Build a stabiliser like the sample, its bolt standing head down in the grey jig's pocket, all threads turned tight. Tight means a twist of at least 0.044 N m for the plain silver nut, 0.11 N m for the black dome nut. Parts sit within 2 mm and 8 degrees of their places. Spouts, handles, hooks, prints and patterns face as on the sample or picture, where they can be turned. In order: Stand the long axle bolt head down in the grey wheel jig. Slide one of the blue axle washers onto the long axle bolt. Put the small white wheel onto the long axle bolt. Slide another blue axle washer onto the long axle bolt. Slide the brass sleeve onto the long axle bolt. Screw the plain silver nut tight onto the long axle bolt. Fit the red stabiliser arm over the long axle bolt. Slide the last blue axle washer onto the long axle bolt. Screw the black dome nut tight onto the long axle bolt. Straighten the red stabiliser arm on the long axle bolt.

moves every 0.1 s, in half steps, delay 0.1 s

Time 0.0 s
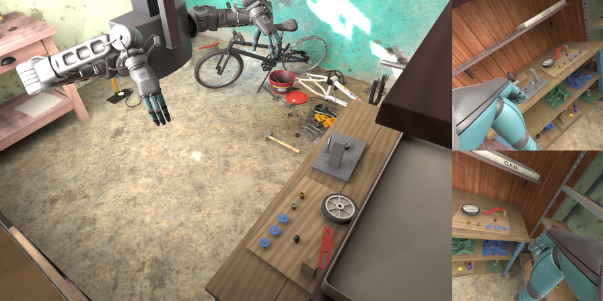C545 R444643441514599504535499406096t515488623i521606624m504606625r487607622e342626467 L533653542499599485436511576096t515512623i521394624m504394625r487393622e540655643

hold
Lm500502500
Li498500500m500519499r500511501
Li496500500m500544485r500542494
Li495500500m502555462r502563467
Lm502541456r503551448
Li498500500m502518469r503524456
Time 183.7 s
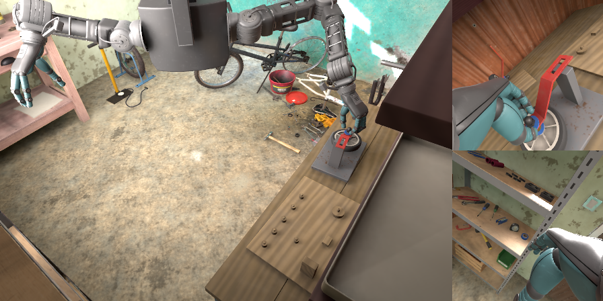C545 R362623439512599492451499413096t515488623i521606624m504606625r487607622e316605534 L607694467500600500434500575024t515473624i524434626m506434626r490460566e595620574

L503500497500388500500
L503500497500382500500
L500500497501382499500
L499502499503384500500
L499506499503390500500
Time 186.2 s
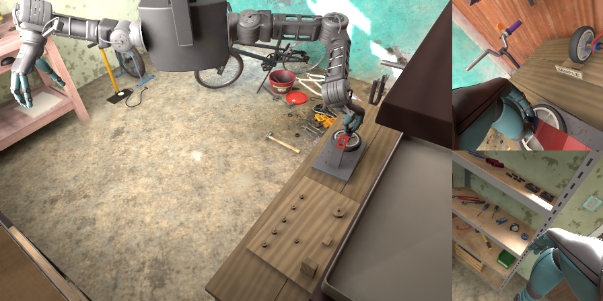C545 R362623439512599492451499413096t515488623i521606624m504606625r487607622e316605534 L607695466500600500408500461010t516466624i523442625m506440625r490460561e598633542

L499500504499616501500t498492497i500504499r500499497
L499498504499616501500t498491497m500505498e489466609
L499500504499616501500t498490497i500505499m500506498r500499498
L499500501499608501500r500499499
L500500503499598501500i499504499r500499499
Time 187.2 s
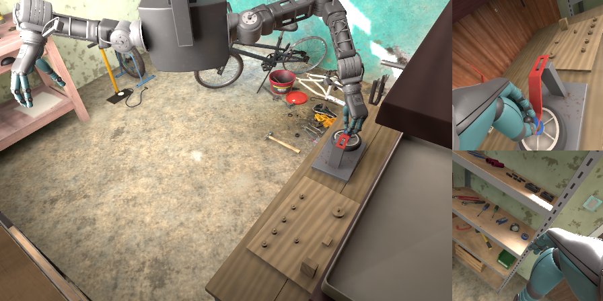C545 R362623439512599492451499413096t515488623i521606624m504606625r487607622e316605534 L607695467500600500478500598010t515466624i524443625m507440626r490458556e594616575

L501500499500560500500t498494498m499505498
L500498500499562501500
L500498500499564501500t499492498
L500498500500572500500t499491497m500506498
L501498499500586500500t499493498m500505498
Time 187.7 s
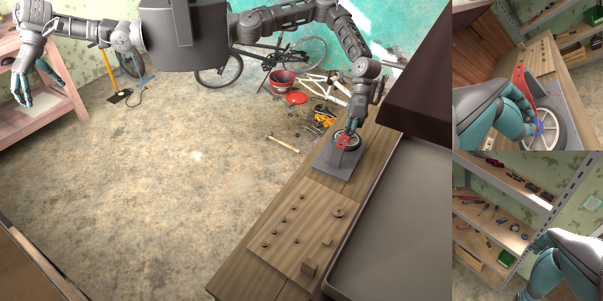C545 R362623439512599492451499413096t515488623i521606624m504606625r487607622e316605534 L607696467500600500533500594010t515466624i523443625m506440626r490457556e595622572

L503498500500598500500
L504498499499608499500t499492498m500506498
L503500497499616499500t499491497i500503499m500507497
L503500497500616500500t499490497
L503500497500606500500
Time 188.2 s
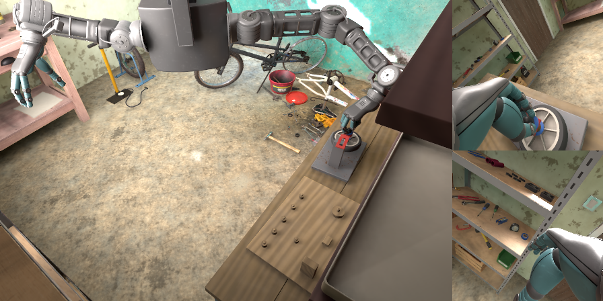C545 R362623439512599492451499413096t515488623i521606624m504606625r487607622e316605534 L608696467500600499596500528010t515466624i523443625m506440626r490457556e599629552

L503500497500582500500
L501500499501556499500
L501500499501528499500
L501500499501510499500t499492497i500502499m500506497
Lt499494498i500501500m500505498
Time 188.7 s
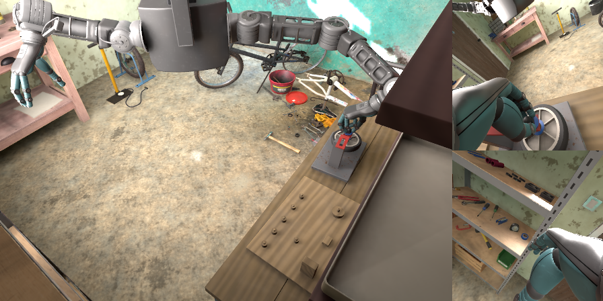C545 R362623439512599492451499413096t515488623i521606624m504606625r487607622e316605534 L608696467499600500596501474010t515466624i524443625m506440626r490457556e597634535

hold
L500498500500496497500t499496499m500504499
L500498500501488499500t500499500i500501500m500501500
L500498500500484500500t500501500i500499500m500499500
L501498501500488500500t500503500i500497500m500497500
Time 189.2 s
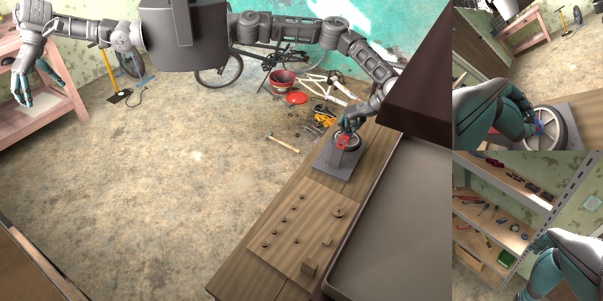C545 R362623439512599492451499413096t515488623i521606624m504606625r487607622e316605534 L608696467500600500598500478011t515467624i524443625m506439626r490457556e597634536

L501498501500494500500t500505500i500493500m500494499
L500498500500488500500t500505500i500493500r500502504
L499496501500472500500m500497499r500501505
L499496501500438500500r500501505
L497498503500406500500i500499500m500501500r500501505
